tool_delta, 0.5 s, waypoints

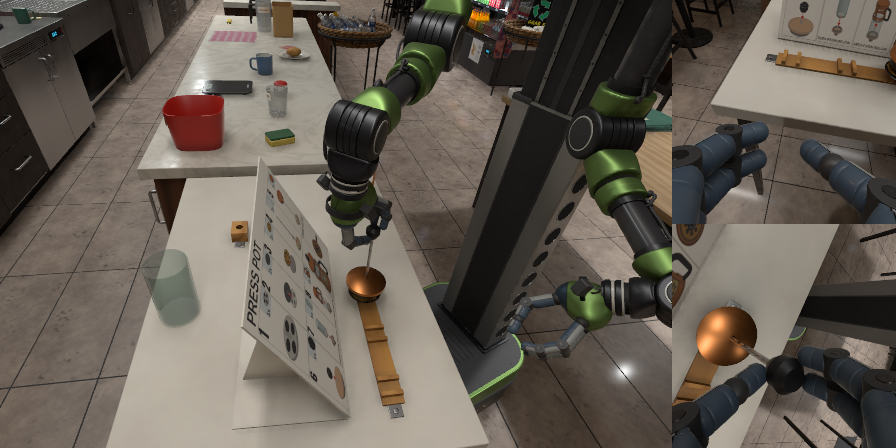R 92 449 558, 40 82 41, 58 -58 58, 24, tips 0 -21 146, 12 19 147, -12 20 147. L 361 550 399, -79 57 -21, -26 0 97, 24, tips 0 21 146, 12 -20 147, -12 -20 146. Base. Camera 642, 3 62 79, 100 -5 0

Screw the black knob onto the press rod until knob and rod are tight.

R501497506500488516481t500515494i500488496m500488496 L500500500500500500501t500500500i500500500m500500500 B500500500
